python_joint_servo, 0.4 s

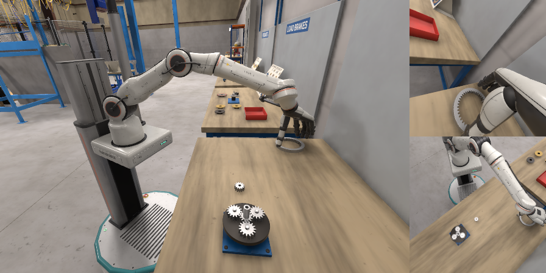R joints -22 54 58 -130 -52 130, 753 401 41, 0 2 -100, 42 91 2, 136, tips 21 -15 176, 30 146 178, 6 148 178, -18 148 173, -40 147 146. Torso joints 512. Base. Camera 832 -486 470, -49 75 -45, 85 52 -5
arm.servo_j([-0.386, 0.945, 1.008, -2.261, -0.907, 2.263])
arm.gripper.move(0.136)
arm.move_thumb(0.021, -0.015, 0.176)
arm.move_index(0.030, 0.146, 0.178)
arm.move_middle(0.006, 0.148, 0.178)
arm.move_ring(-0.018, 0.148, 0.173)
arm.move_little(-0.040, 0.147, 0.146)
torso.move(0.512)
base.move(0.000, 0.000, 0.000)

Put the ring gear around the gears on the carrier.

arm.servo_j([-0.386, 0.970, 1.022, -2.253, -0.865, 2.226])
arm.gripper.move(0.125)
arm.move_thumb(0.022, -0.005, 0.176)
arm.move_index(0.030, 0.147, 0.178)
arm.move_middle(0.006, 0.139, 0.178)
arm.move_ring(-0.018, 0.141, 0.173)
arm.move_little(-0.040, 0.142, 0.149)
